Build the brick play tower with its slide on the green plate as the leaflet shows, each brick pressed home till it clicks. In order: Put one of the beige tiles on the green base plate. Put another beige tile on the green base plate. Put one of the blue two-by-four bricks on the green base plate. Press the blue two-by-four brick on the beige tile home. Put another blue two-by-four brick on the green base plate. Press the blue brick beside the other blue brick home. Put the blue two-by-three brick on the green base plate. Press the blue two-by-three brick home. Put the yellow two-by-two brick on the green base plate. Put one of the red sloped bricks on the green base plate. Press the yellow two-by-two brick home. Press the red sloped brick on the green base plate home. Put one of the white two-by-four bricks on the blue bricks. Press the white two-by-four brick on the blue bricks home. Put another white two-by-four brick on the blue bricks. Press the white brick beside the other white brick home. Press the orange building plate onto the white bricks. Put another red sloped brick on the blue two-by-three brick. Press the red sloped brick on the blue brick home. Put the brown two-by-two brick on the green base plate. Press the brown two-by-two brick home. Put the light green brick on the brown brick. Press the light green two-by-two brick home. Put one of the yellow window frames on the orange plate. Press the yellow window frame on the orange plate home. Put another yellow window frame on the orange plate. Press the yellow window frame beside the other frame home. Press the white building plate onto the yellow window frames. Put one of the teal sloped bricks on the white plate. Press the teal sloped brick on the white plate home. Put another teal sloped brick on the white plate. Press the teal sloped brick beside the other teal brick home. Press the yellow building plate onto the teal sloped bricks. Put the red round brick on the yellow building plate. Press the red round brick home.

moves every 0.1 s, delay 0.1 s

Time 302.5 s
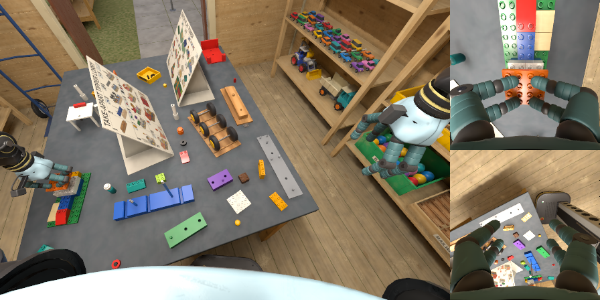C556 R576584306492600501489500401075t518454631i519546631m481546631r481454631e627544247 L357649315502600501401503484014t519515608i519484609m481486610r481514610e374554251 E504556

L500509498
L500511499
L500511499
L501509499
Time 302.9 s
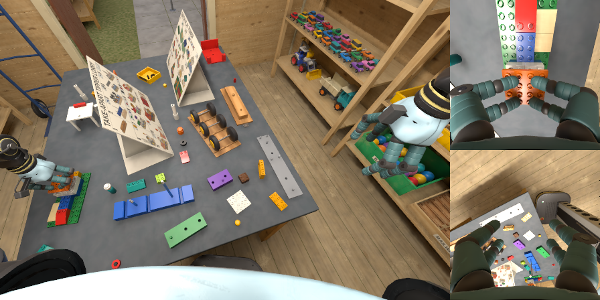C556 R576584306492600501489500401075t518454631i519546631m481546631r481454631e627544247 L357652315503600501401503483014t519515608i519484609m481486610r481514610e374555253 E504556

hold
L500502499500500500500
hold
hold
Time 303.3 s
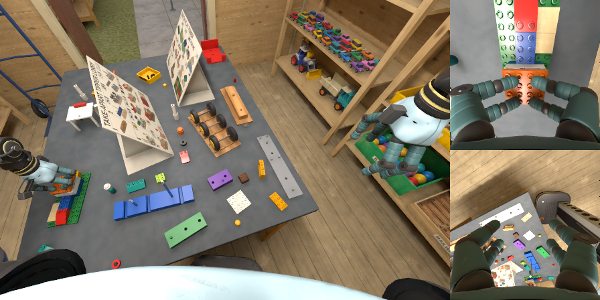C556 R576584306492600501489500401075t518454631i519546631m481546631r481454631e627544247 L357654315503600501401503483014t519515608i519484609m481486610r481514610e374556253 E504556

hold
L501499500
hold
L501500500
L501501500
L501502500
L501502499
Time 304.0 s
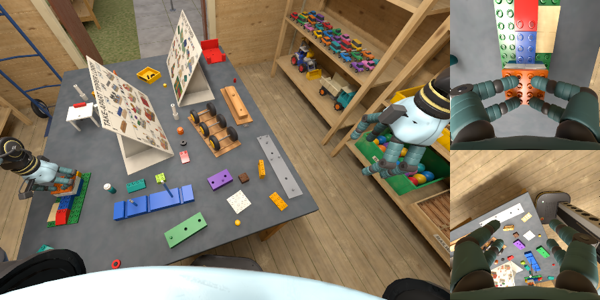C556 R576584306492600501489500401075t518454631i519546631m481546631r481454631e627544247 L357654315503600501401503483014t519515608i519484609m481486610r481514610e374556254 E504556

hold
Li500508494m500504497r500496497
Li500509494m500505497r500495497
Li500510493m500506496
Lr500494497
hold
L500502499
L500505499
L499508500
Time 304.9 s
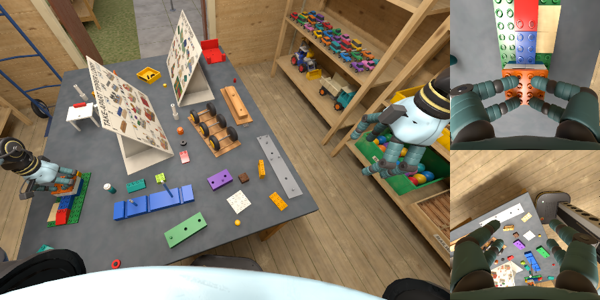C556 R576584306492600501489500401075t518454631i519546631m481546631r481454631e626544247 L357655315502600501401503483014t519515608i519484609m481486609r481514610e374557254 E504556

L499511500
L499513500
L498515500t500495498i500508496m500507495r500493495
L498517500
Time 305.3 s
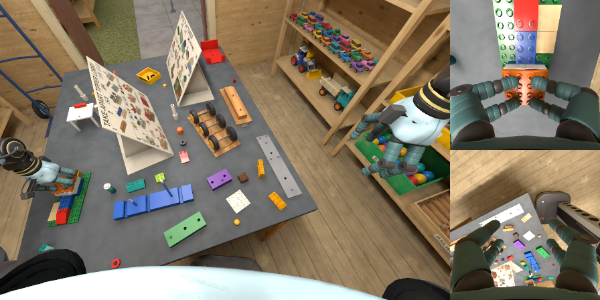C556 R576584307492600501489500401075t518454631i519546631m481546631r481454631e625544248 L356655316502600502402502483014t519515607i519484608m481485609r481514609e373558256 E504556

L498518500
L498517500501500500500
L498517500504500500500
L498516500506500500500
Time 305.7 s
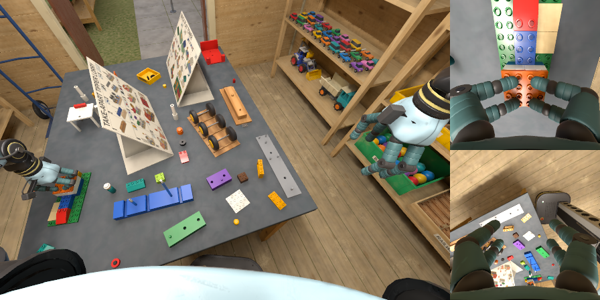C556 R576584307492600501489500401075t518454631i519546631m481546631r481454631e625544248 L355656317502600504401502483015t519515606i519484607m481485608r481513607e372558256 E504556

L498516500507500500500
L498516500504500500500
L498517501499500499500
L499517501494500498500
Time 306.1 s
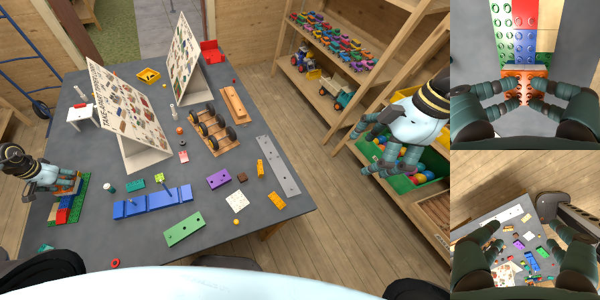C556 R576584307492600501489500401075t518454631i519546631m481546631r481454631e624544248 L355656317501600507401502483015t519514606i519483607m481485609r481513608e372557255 E504556

L499516501490500497500
L499516501489501497500
L498516501489501497500
hold
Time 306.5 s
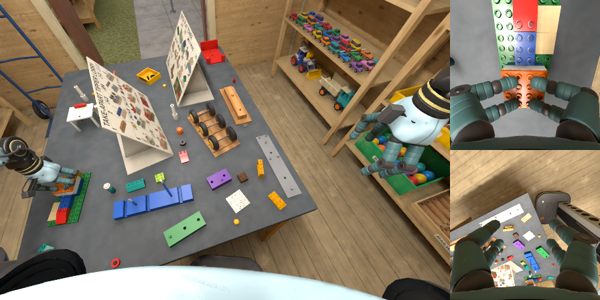C556 R576584307492600501489500401075t518454631i519546631m481546631r481454631e625544248 L355656316503600496401502483014t519514607i519483607m481485607r481513606e374560259 E504556

L498514500499500499500
L498515500504500500500
L499515500506500501500
L499512500506500501500
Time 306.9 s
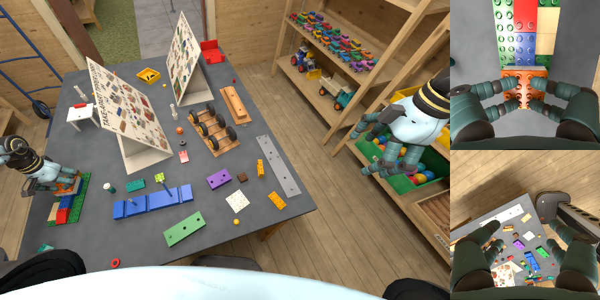C556 R576584307492600501489500401075t518454631i519546631m481546631r481454631e625544248 L355656317503600498401502483014t519514606i519483607m481485607r481513607e373560259 E504556

L500506500
L500502499
L501498499
L501497499t500498500i500504499m500504498r500497498
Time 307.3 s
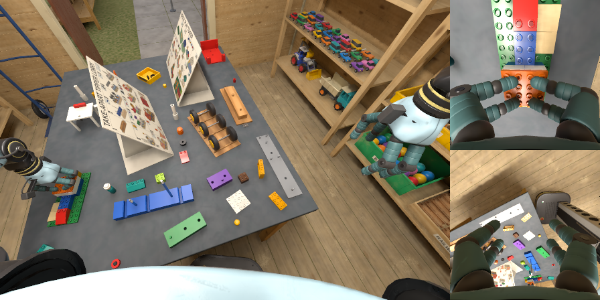C556 R576584307492600501489500401075t518454631i519546631m481546631r481454631e626544247 L357656315502600500401502483014t519514607i519484608m481485609r481513609e374558255 E504556

L501497499t500500499i500500499m500500499r500500499
Lt500502499i500497499m500497499r500502499
hold
Li500499500
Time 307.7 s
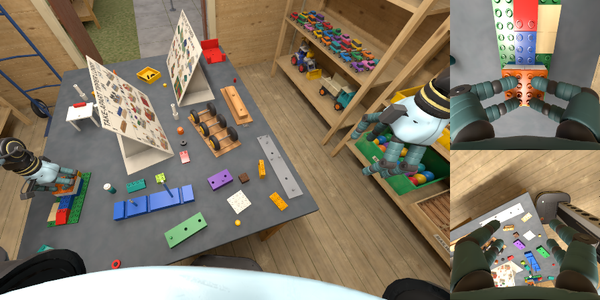C556 R576583306492600501489500401075t518454631i519546631m481546631r481454631e627544247 L357655315502600501401503483017t519516607i519482607m481483608r481514608e374557254 E504556

Lt500502501i500500501m500498501r500504501
L500497499t500502502i500500501
L500493499
L501487499i500499501
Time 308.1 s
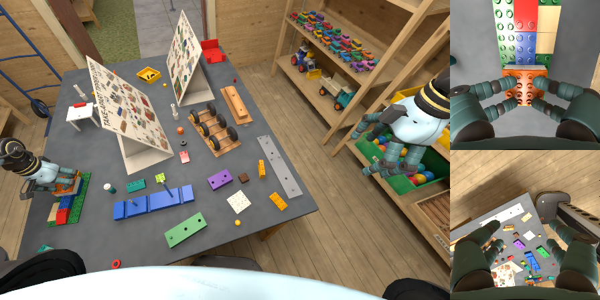C556 R576584306492600501489500401075t518454631i519546631m481546631r481454631e627544247 L357654315502600501401503483020t519518608i519482608m481482609r481518609e374556254 E504556

L501482499t500501501m500499500r500501500
L501479499
L501480500
L500485500
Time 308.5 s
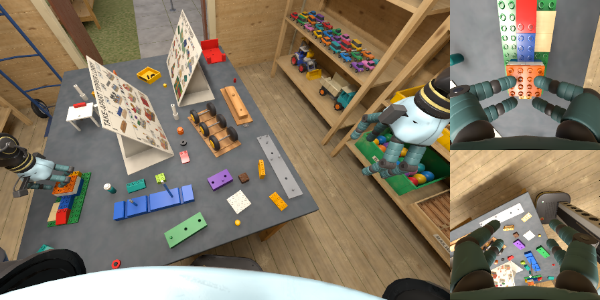C556 R576584306492600501489500401075t518454631i519546631m481546631r481454631e627544247 L357648315502600501401502483021t519519609i519481609m481481609r481519609e373554251 E504556

L500492499
hold
hold
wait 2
L501491499
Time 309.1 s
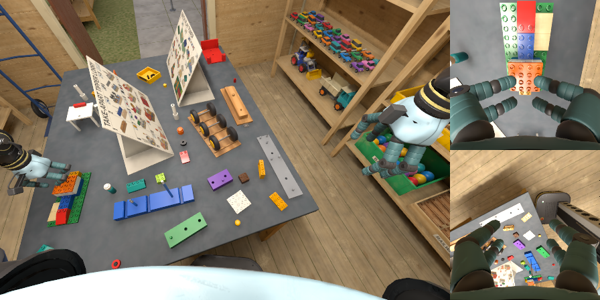C556 R576584306492600501489500401075t518454631i519546631m481546631r481454631e627544247 L357646315502600501401503483021t519519609i519481609m481481609r481519609e373553250 E504556

L501484499
L500479499
L501480499
L501485499
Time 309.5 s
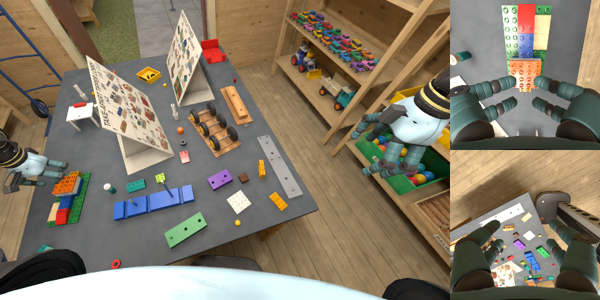C556 R576584306492600501489500401075t518454631i519546631m481546631r481454631e627544247 L357642315502600501401502483021t519519609i519481609m481481609r481519609e373551248 E504556

hold
hold
hold
hold
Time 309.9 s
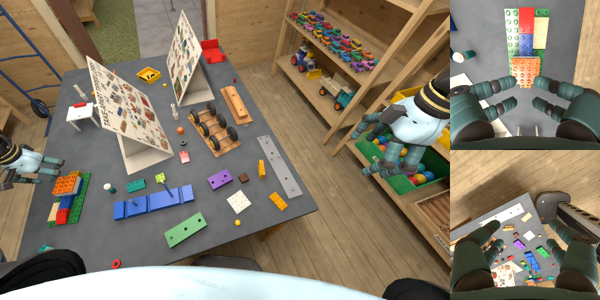C556 R576584306492600501489500401075t518454631i519546631m481546631r481454631e627544247 L357639315502600501401503483021t519519609i519481609m481481609r481519609e373550248 E504556

Lt500502503i500498503m500498503r500502503
Lt500512513i500488513m500489513r500512513
Lt500527520i500471521m500472521r500529521
Lt500537518i500460519m500460519r500540519
Lt500534509i500465511m500465511r500535511
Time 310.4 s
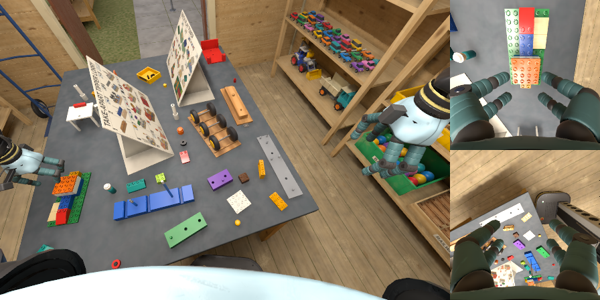C556 R576584306492600501489500401075t518454631i519546631m481546631r481454631e627544247 L357639315502600501401503483071t519544629i519457628m481458629r481543628e373550248 E504556

Lt500521502i500480503m500479503r500520503
Lt500510499i500489499m500489499r500511499
Li500495499r500505499
Lt500501500i500497500
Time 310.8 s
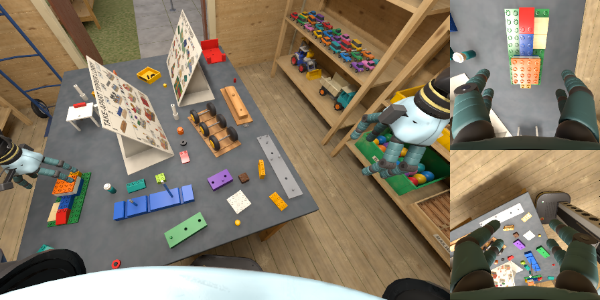C556 R576584306492600501489500401075t518454631i519546631m481546631r481454631e627544247 L357639315502600501401503483112t518566631i519435631m481435631r481564631e373550248 E504556

L501492499500501500500t500487500i500512500m500512500r500488500
L501478500500504500500t500487500m500512500
L503461500500510500500t500489500m500511500r500488500
L506447501501519500500t500489499i500510499m500510499r500489499
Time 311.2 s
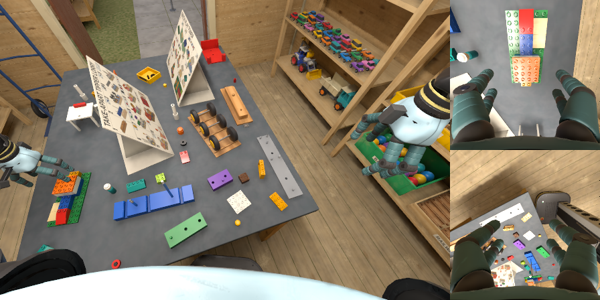C556 R576584306492600501489500401075t518454631i519546631m481546631r481454631e627544246 L358633315502600501401503487091t519554631i519446631m481446632r481554631e373549246 E504556

L512437502501528500500t500488500i500511500m500511500r500489500
L518431505501534500500t500488500i500512500m500511500r500488500
L526430508501538500500t500488500i500512500m500512500r500488500
L535432511501539500500t500488500i500512500m500511500r500488500
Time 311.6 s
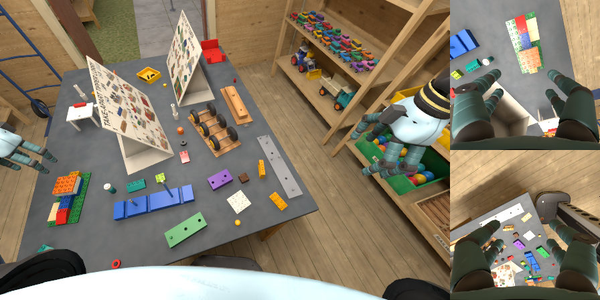C556 R576584306493600501489500401075t518454631i519546631m481546631r481454631e627544247 L363611317503600502403502523065t519540631i519458631m481458631r481541631e373544242 E504556

L545439513501539500500t500494500i500512500m500511500r500489500
L554447516501539499500t500495500i500505500m500505500r500495500
L561457519500539499500t500497500i500505500m500505500r500496500
L567467521500540499500m500503499r500497499
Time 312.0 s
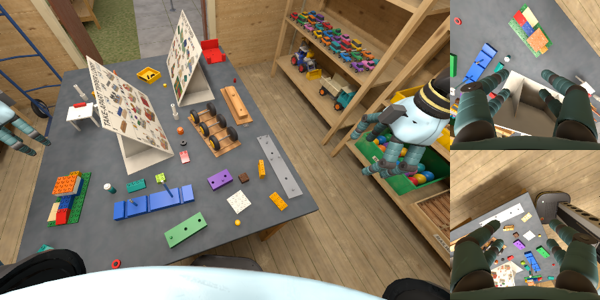C556 R576584306493600501489500401075t518454631i519546631m481546631r481454631e627544247 L379593323503600501422502563048t519532631i519467631m481466631r481532631e373546246 E504556

L572477523501540499500t500494499i500509498m500509498r500491498
L574486523501540499500t500498500i500503500m500503500r500497500
L575493523501539498500t500501500i500499500m500501500r500501500e516518553
L575498523501539498500i500497501m500498501r500503501e521516554
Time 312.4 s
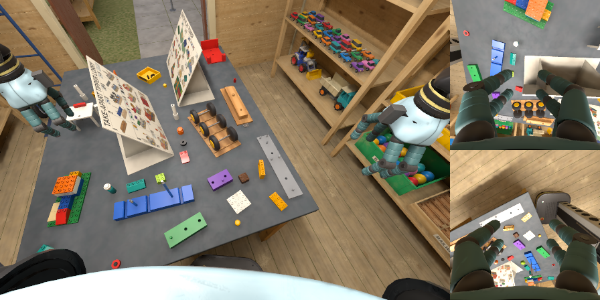C556 R576584306493600501489500401075t518454631i519546631m481546631r481454631e626544247 L403587331504600500459502591040t519529631i519472631m481471631r481528631e376552262 E504556

L575504523501539498500e525514553
L574511523501539498500i500499500
L571520522501538498500
L568531521501538498500
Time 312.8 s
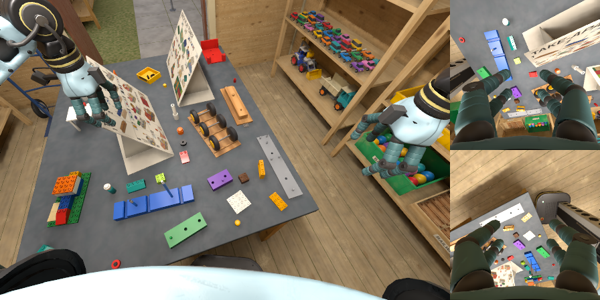C556 R576584306493600501489500401075t518454631i519546631m481546631r481454631e626544246 L428590340505600498504502600044t519530631i519470631m481470631r481530631e385557279 E504556

L562542519501539498500
L554552516501539498500
L546560513501539498500
L537567511501538498500
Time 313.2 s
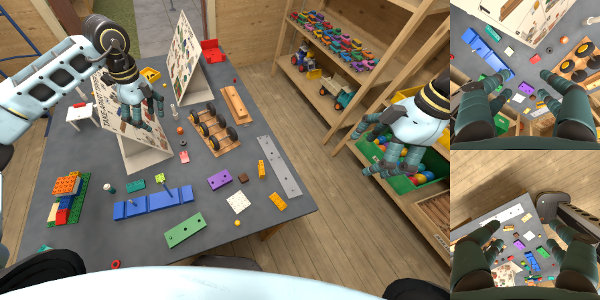C556 R576584306492600501489500401075t518454631i519546631m481546631r481454631e626544246 L447606346506600495548502588044t519530631i519470631m481470631r481530631e396564290 E504556

L529572508501538498500
L521575506501538498500
L514574504501537499500
L509570502501534499500
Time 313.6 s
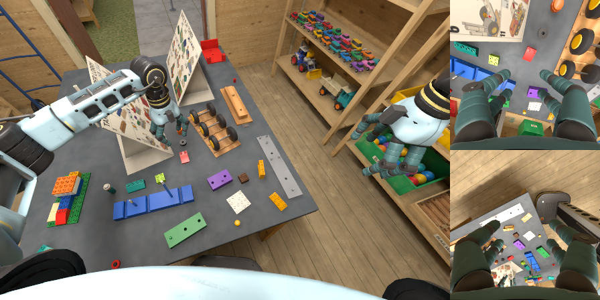C556 R576584306492600501489500401075t518454631i519546631m481546631r481454631e626544246 L456630349505600492581501559044t519530631i519470631m481470631r481530631e404573294 E504556

L504560501501528499500
L501550500501519499500
L499536499501510500500
L499520498501504500500
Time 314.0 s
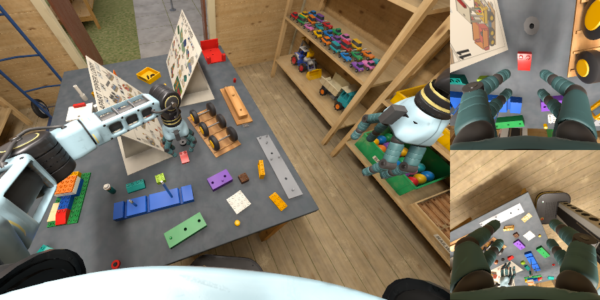C556 R576584306492600501489500401075t518454631i519546631m481546631r481454631e626544246 L457648349503600491593500535044t519530631i519470631m481470631r481530631e409578295 E504556

L499508499
hold
hold
hold
hold
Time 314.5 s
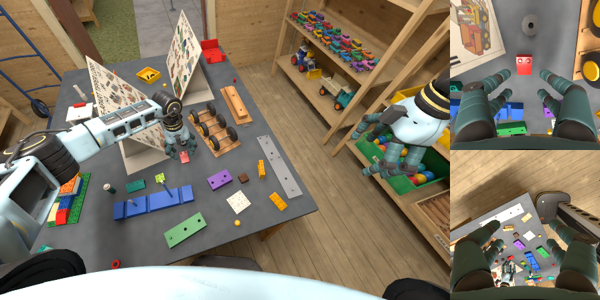C556 R576584306492600501489500401075t518454631i519546631m481546631r481454631e626544246 L457650350503600492594500534044t519530631i519470631m481470631r481530631e410579295 E504556

hold
hold
L498500498
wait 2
L499499499
hold
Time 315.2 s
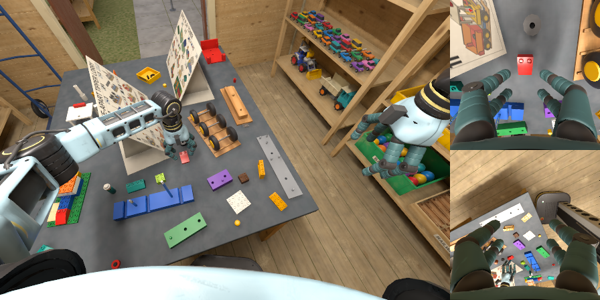C556 R576584306492600501489500401075t518454631i519546631m481546631r481454631e626544246 L457650349503600492594500534044t519530631i519470631m481470631r481530631e409579294 E504556

hold
L499506500
L499513500
L499520500
L499522499
L499521499
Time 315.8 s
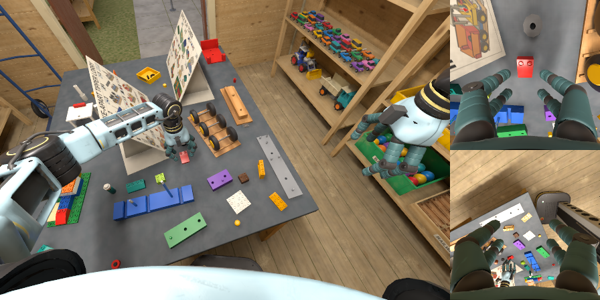C556 R576584306492600501489500401075t518454631i519546631m481546631r481454631e626544246 L457654350503600492594500535044t519530631i519470631m481470631r481530631e411581294 E504556

L500518499
L500513499500500500500
L499509499t500494500i500506500m500506500r500494500
Lt500497499i500504499m500504499r500496499
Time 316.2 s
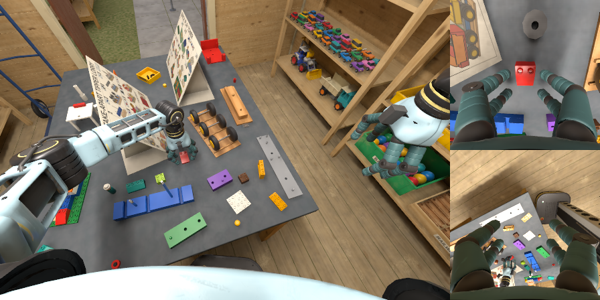C556 R576584306492600501489500401075t518454631i519546631m481546631r481454631e626544246 L457660350503600491594500535044t519530631i519470631m481470631r481530631e413583294 E504556

Lt500488497i500518495m500518495r500482495
Lt500496500i500505500m500505500r500495500
Lt500497501i500503501m500503501r500497501
Lt500498500i500504500m500502500r500499500
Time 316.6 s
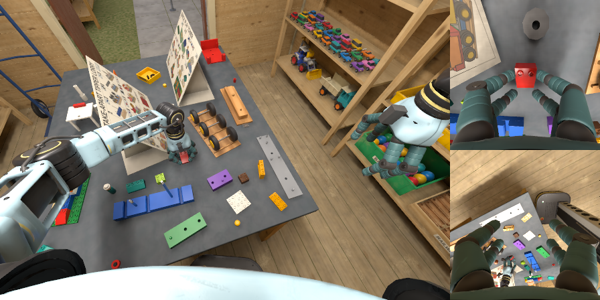C556 R576584306492600501489500401075t518454631i519546631m481546631r481454631e626544246 L457661350503600492594500535029t519523630i519478630m481481630r481519629e413583294 E504556

Lt500487496i500521492m500519493r500481493
Lt500477490i500535482m500533482r500467482
Lt500475488i500538478m500533480r500467480
Lt500474489i500537479m500522487r500478487
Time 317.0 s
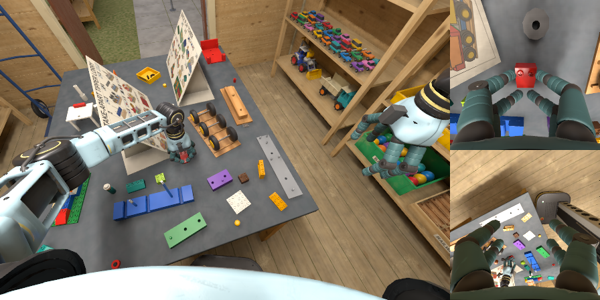C556 R576584306492600501489500401075t518454631i519546631m481546631r481454631e626544246 L457661350503600492594500535025t519521630i519480630m481495625r481505625e413583294 E504556

Lt500477491i500535482m500518490r500482490
Lt500479492i500533483m500516491r500484491
Lt500480493i500531485m500515492r500486492
Lt500482494i500529487m500513494r500487494
Li500528488m500511495r500489495
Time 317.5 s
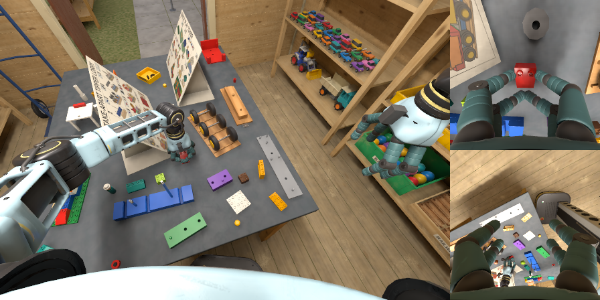C556 R576584306492600501489500401075t518454631i519546631m481546631r481454631e626544246 L457661350503600492594500535025t519521630i519480630m481495626r481505626e413583294 E504556

L500498499t500484495i500526489m500510495r500490495
L500494499i500525490m500509496r500491496
L499485499t500486496i500523491m500507496r500493496
L498473499t500487496i500522492m500506497r500494497
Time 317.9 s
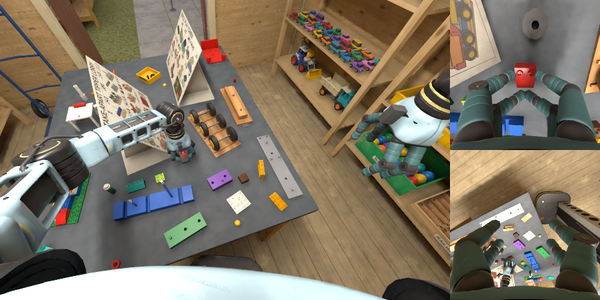C556 R576584306492600501489500401075t518454631i519546631m481546631r481454631e626544246 L457659350503600492594500535025t519521630i519479630m481494627r481506626e413582294 E504556

L498460498i500521492m500505497r500495497
L497448496500501500500t500488497i500520493m500504498r500496498
L495438494500502500500t500489497i500519493
L493431492499503500500m500503498r500497498
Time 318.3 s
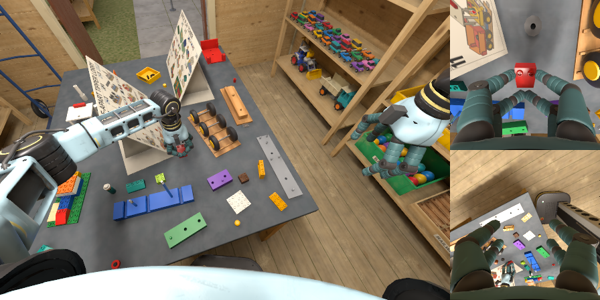C556 R576584306492600501489500401075t518454631i519546631m481546631r481454631e626544246 L456644349503600492594500534026t519522630i519479631m481494627r481506626e407577294 E504556

L489427488499503500500m500503499r500497499
L485427484499503500500t500489497i500518494
L478431477499503500500m500503499r500498499
L471437470
